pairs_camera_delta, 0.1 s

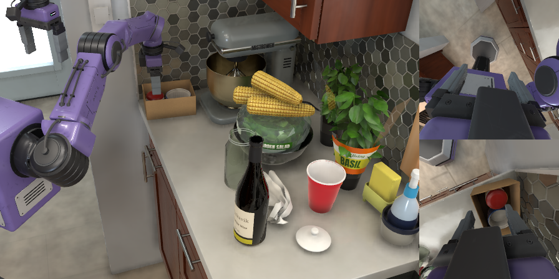R -178 -184 1590, 0 77 64, -15 -64 76, 71. L -409 -220 1201, 0 81 59, 90 26 -36, 94. Camera 903, 0 -81 -59

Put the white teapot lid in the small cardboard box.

R: position x=+29 y=+3 z=-59 rotation rx=-1.0 ry=+3.4 rz=+5.6 grip=-29 | L: position x=+1 y=+0 z=-1 rotation rx=+0.1 ry=+0.0 rz=+0.0
